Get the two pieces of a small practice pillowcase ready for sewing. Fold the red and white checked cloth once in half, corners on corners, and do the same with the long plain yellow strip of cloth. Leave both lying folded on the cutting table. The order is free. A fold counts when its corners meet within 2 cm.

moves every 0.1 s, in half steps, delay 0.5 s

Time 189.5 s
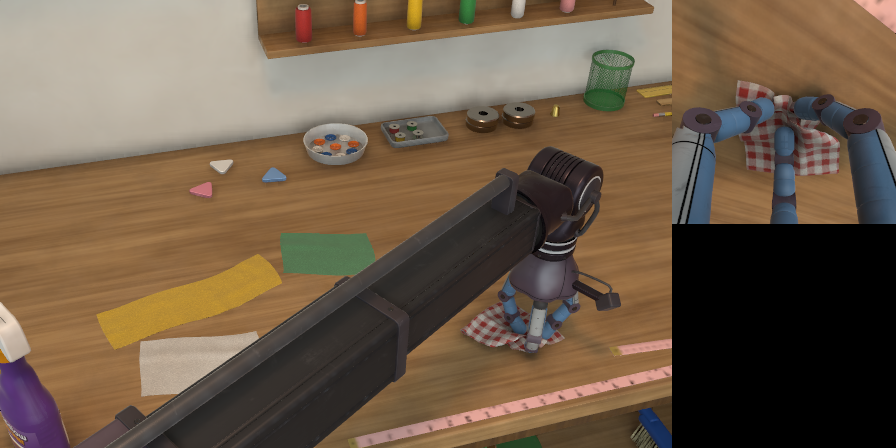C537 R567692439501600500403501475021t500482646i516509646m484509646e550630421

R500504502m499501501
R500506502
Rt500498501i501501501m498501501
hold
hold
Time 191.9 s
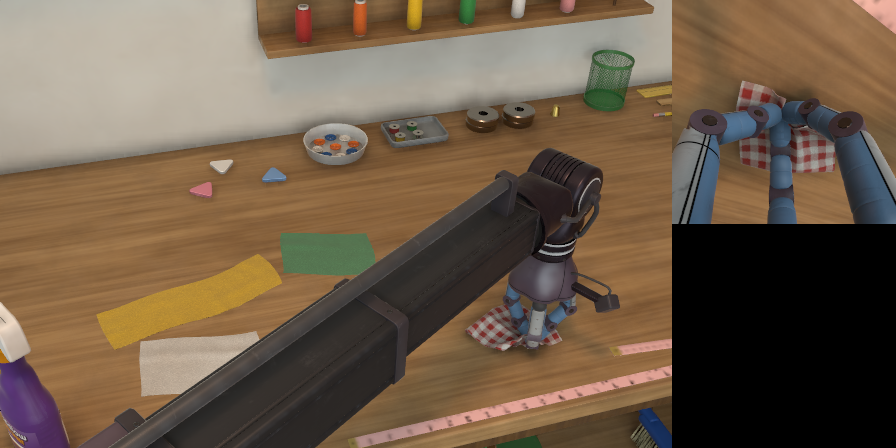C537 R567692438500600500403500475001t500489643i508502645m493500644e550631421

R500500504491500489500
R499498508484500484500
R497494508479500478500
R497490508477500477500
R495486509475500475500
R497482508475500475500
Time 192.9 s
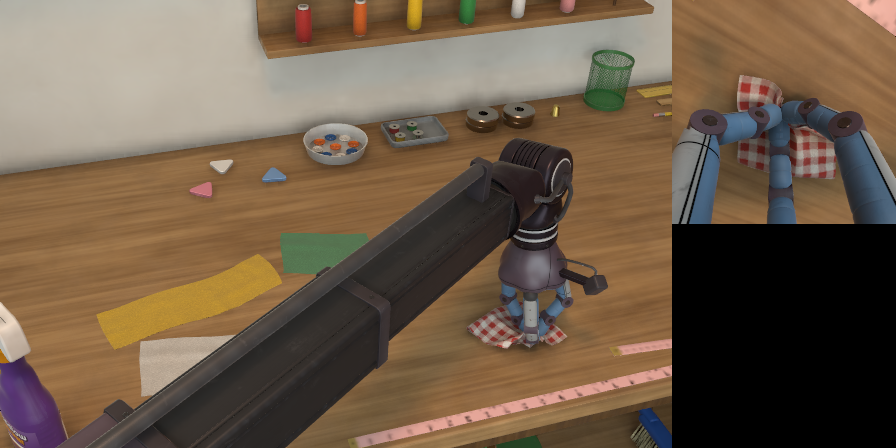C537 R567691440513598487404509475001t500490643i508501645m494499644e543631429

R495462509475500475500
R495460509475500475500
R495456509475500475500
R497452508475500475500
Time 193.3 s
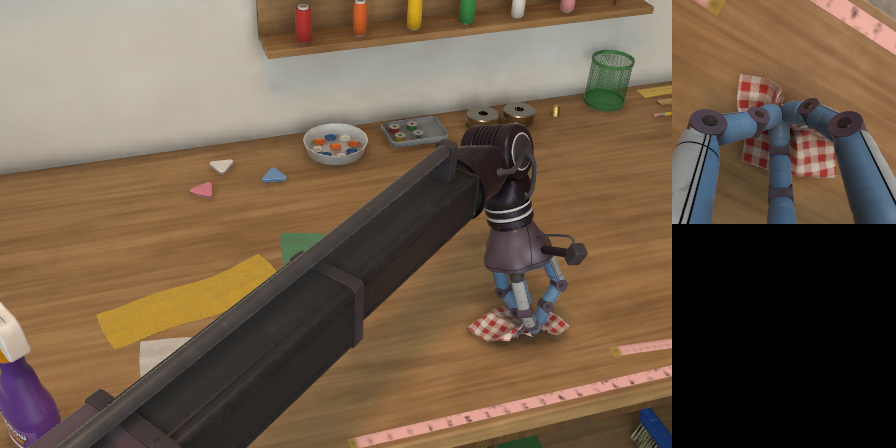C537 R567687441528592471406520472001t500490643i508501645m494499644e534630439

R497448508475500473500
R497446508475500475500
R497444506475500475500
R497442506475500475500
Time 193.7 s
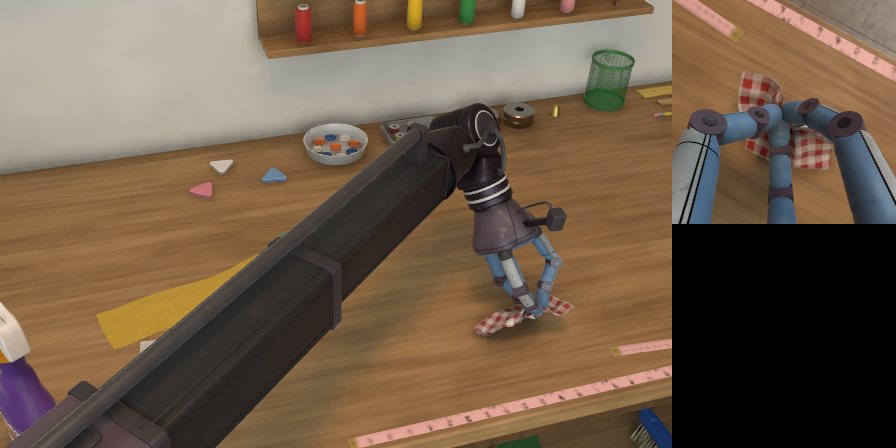C537 R567680442542580457410530468000t500490643i508501645m494499644e527630448

R499438506475500475500
R497436508475500475500
R497436508475500475500
R499444506479500478500
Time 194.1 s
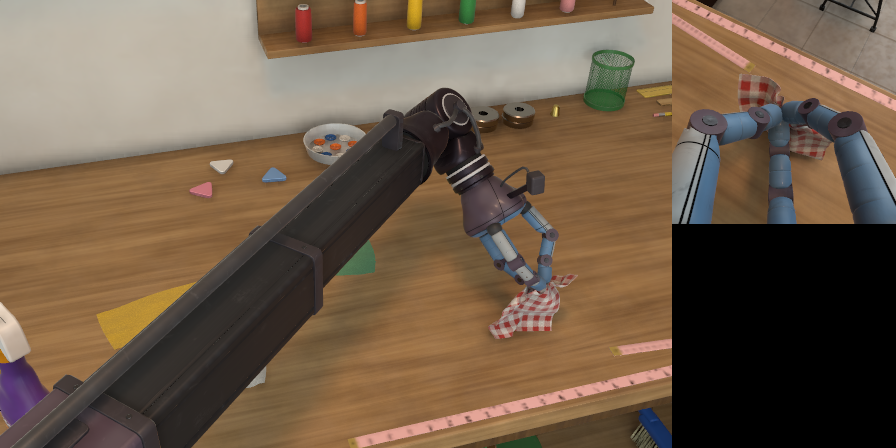C537 R566670443554564445416539463000t500490643i508501645m494498644e520630455

R500458502484500484500
R500476502491500491500
hold
R500496500498500498500
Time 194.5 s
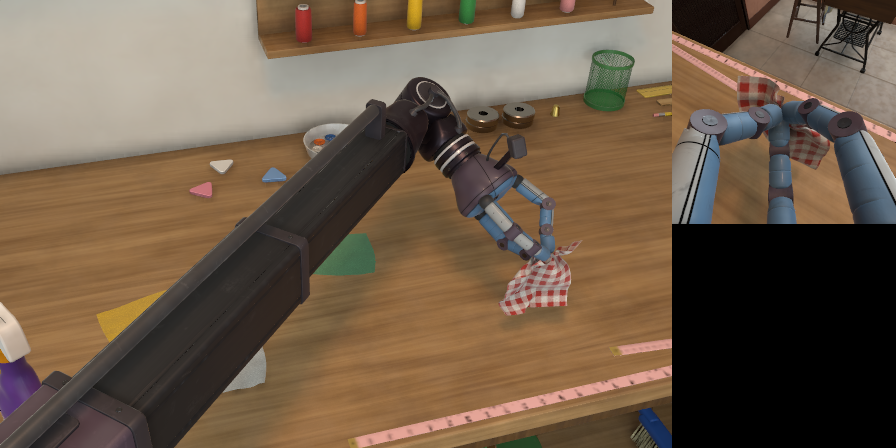C537 R566658444562546436422545456000t500490643i508501645m494498644e516630461

hold
hold
hold
hold
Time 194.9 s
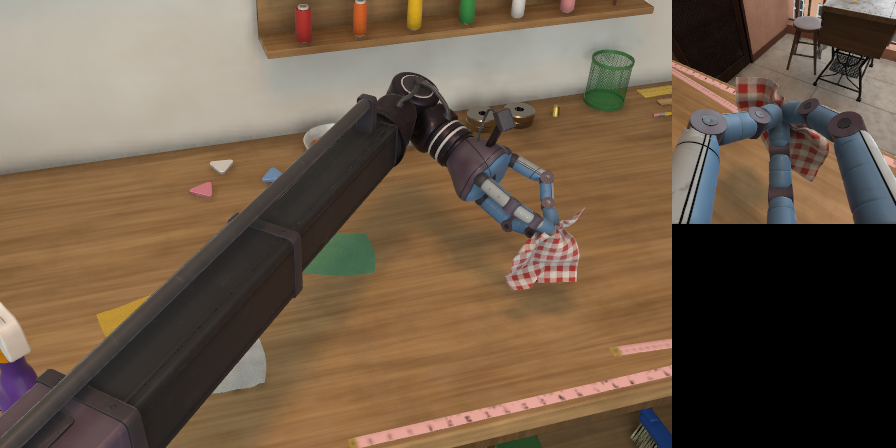C537 R566650445566532432427548451000t500490643i508501645m494498644e513630464

hold
hold
hold
hold
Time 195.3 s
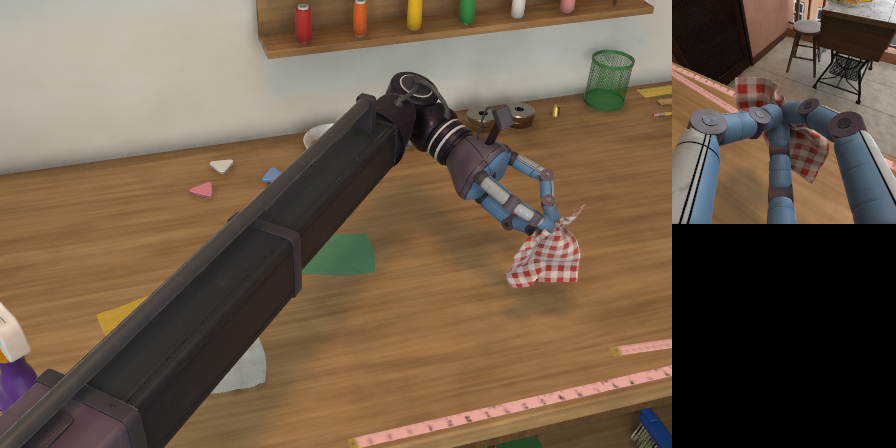C537 R566649445567531432427548450000t500490643i508501645m494498644e513630465

hold
hold
hold
R498502502500498500500
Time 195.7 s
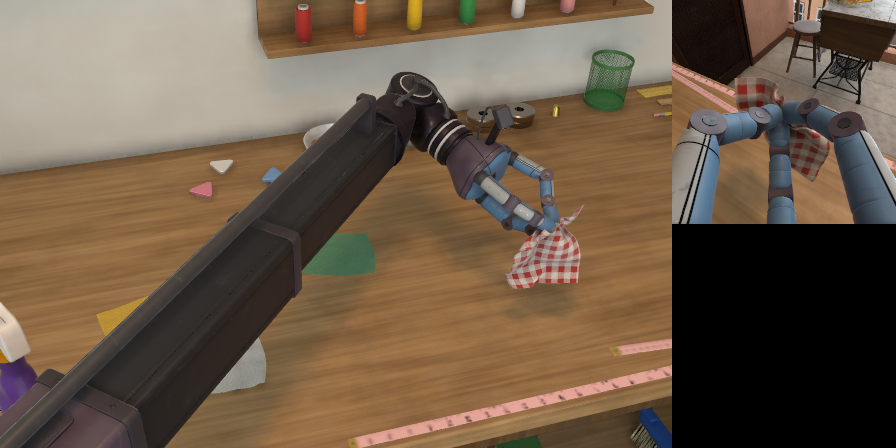C537 R566649445567531432427548450000t500490643i508501645m494498644e513630465

R496502502500494500500
R494504503500490502500
R492504501500488502500
R492504503502486502500
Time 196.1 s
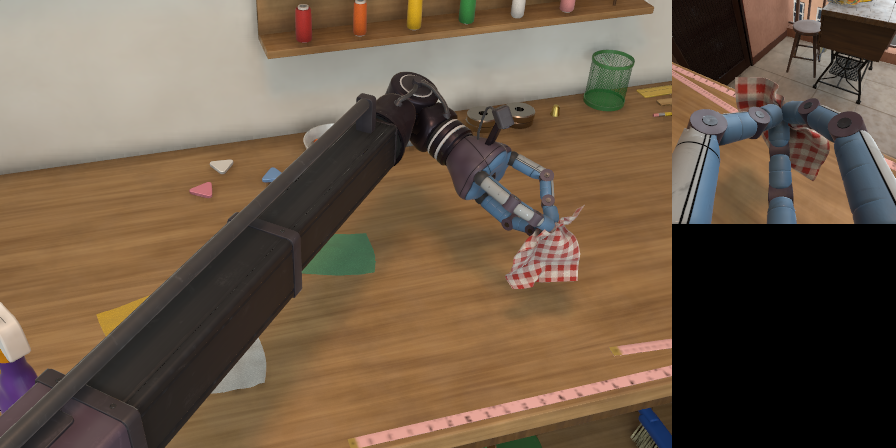C537 R566649445567531432427548450000t500490643i508501645m494498644e513630465

R490504503502484500500
R492502503502484500500
R492502503500484500500
R492500503500484500500
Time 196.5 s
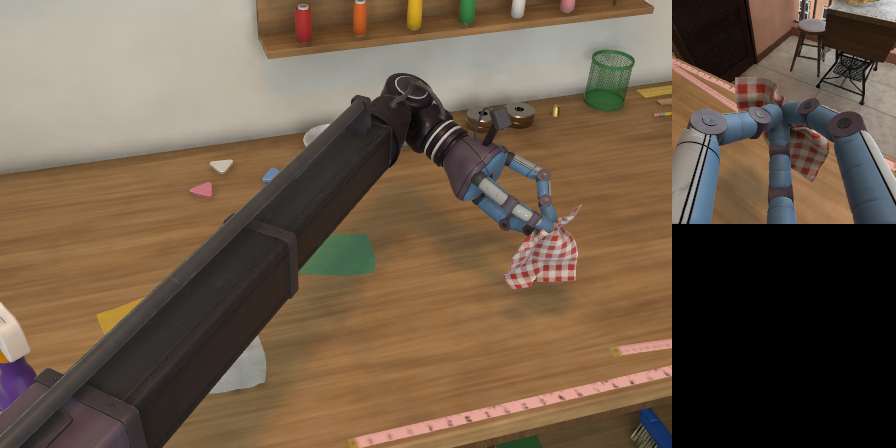C537 R565650445569531435429547448000t500490643i508501645m494498644e512630464

R492500503500484500500
R490498503500484500500
R492498503498484498500
R490496503498484498500
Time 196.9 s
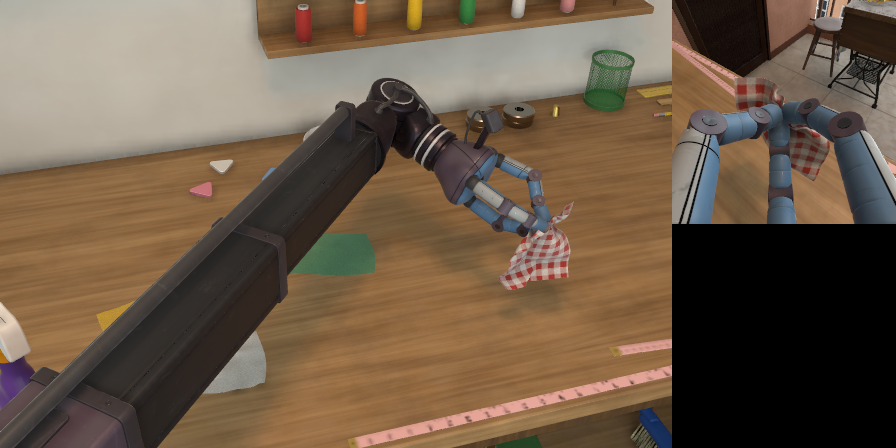C537 R564650446575532442435548441000t500490643i508501645m494498644e507630460

R492496503500486498500
R492496503500488498500
R496496502500490500500
hold
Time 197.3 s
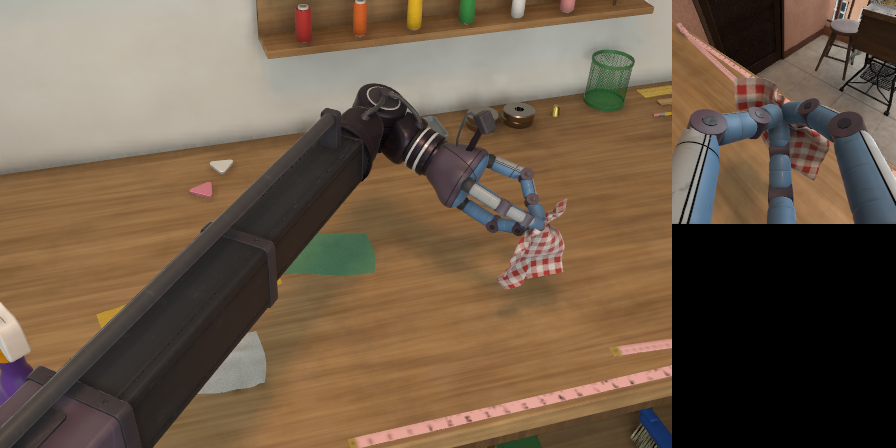C537 R563650447581532451441548435000t500490643i508502645m494498644e503630456

R500498500500498500500
hold
hold
R500504500
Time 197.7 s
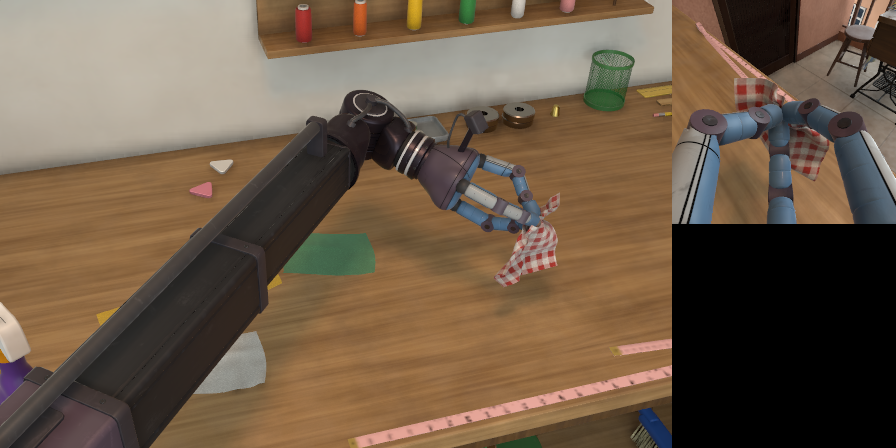C537 R561650448585530457448548429000t500490643i508502645m494498644e498631452

R500514500e500514500
R500528500e500530500
R500544500e500540500
R500560500e502550500
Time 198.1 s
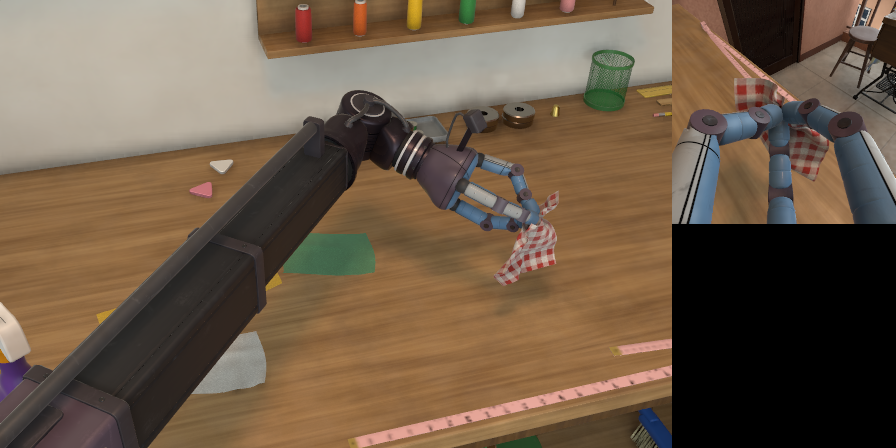C537 R561649448586531459449548429000t500490643i508502645m494498644e498630451

R500566500e502552500
R500562500e502552500
R500558500e500552500
R500556500e500550500
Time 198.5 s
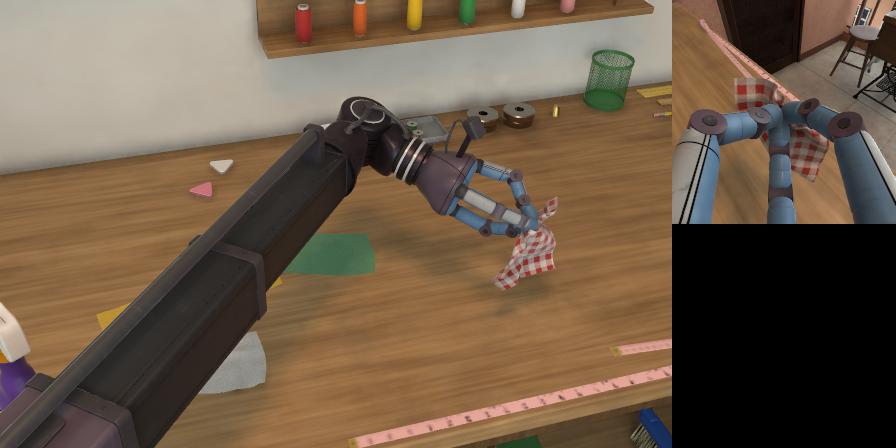C537 R561653448586530459449548429000t500490643i508502645m494498644e498633451

R500554500e500550500
R500546500e498552500
R500530500e498538500
R500514500
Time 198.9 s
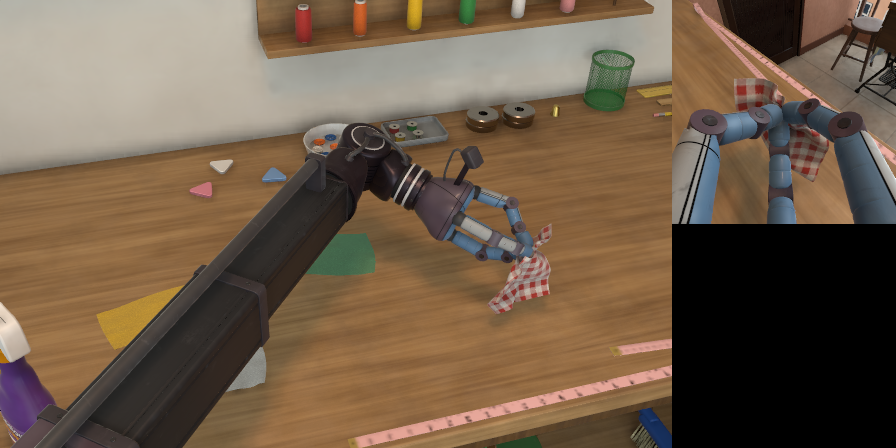C537 R561664448585532459448547429000t500490643i508502645m494498644e498643451

hold
hold
R495504507500500502500
R488510514502500504500
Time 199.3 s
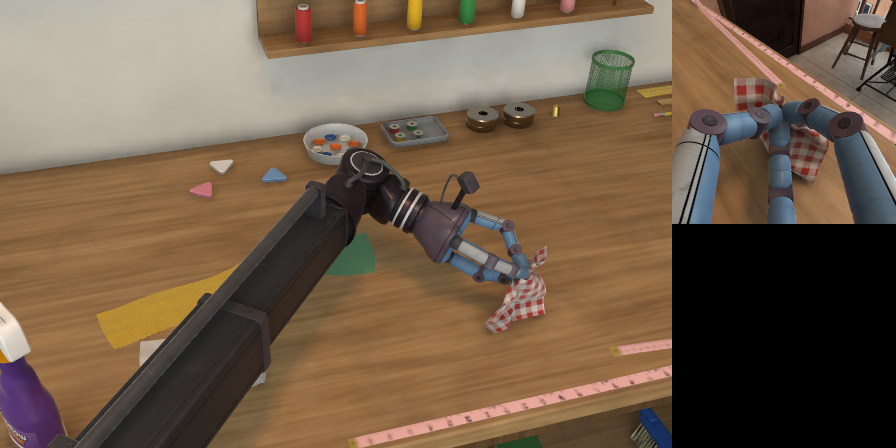C537 R561673448586531459449548429000t500490643i508502645m494498644e498653451

R481516522503500508500
R477518527503500508500
R473520531503500510500
R472520532505500509500
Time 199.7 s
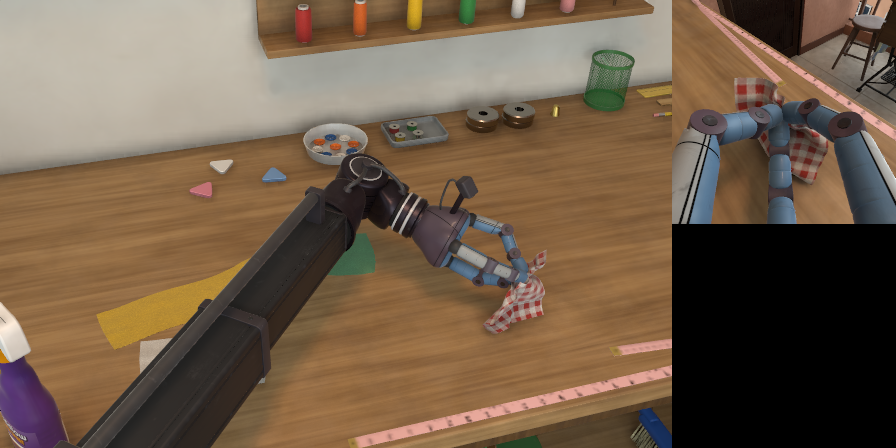C537 R561674448586531459449548429000t500490643i508502645m494498644e498655451

R472518532505500507500
R473516529505500507500
R475516529503500508500
R477518529503500510500
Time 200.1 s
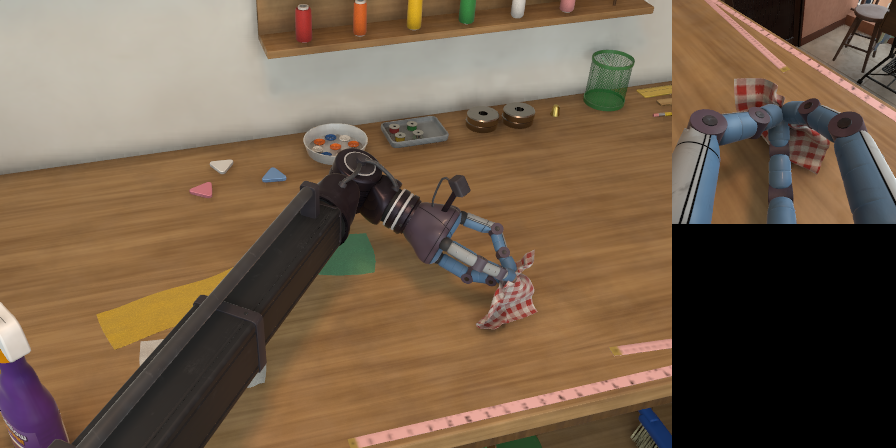C537 R558676452584535459447547430000t500490643i508502645m494498644e496655454

R477518527503500508500
R479516525503500508500
R482512520503500506500
R488510516503500506500
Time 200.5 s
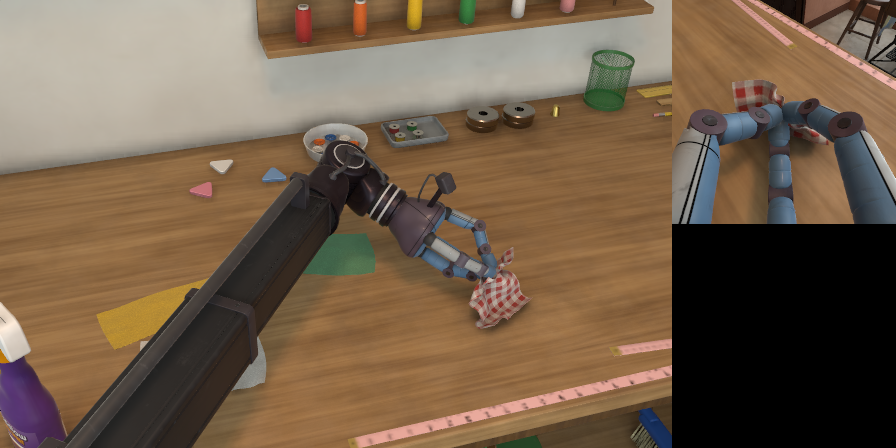C537 R552680458582541461444546431000t500490643i508502645m494498644e492655459

hold
hold
hold
hold
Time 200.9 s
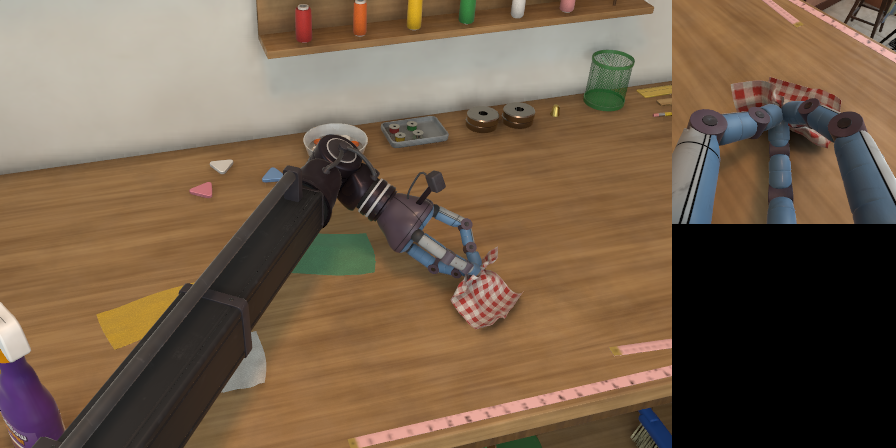C537 R548683463580545461442545432000t500490643i508502645m494498644e490655463

Rm533485469
Rt500516490i472487477m526489478
Rt500502498i490497492m508499493
Rt500490503i508508500m490510501
Rt500487504i512510502m485512503
Rt500487504i514510503m485514504
Rt500495502i508505502m492507502
Ri503501501m498502501
